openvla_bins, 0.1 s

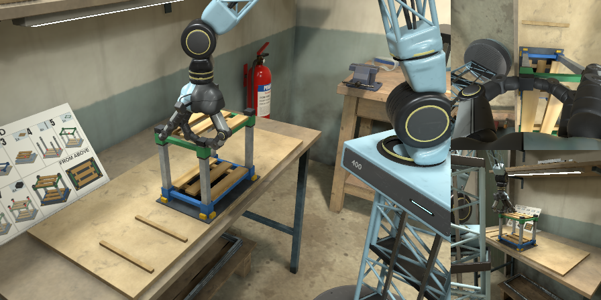R -58 -13 1007, 0 88 47, -83 -26 49, 20, tips 0 -22 155, 30 117 164, 0 21 157, -30 126 155. Base. Camera 718, -2 -88 -47

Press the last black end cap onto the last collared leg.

128 128 128 128 128 128 8 128 128 128 128 129 127 128 128 128 128 128 128 128 128 128
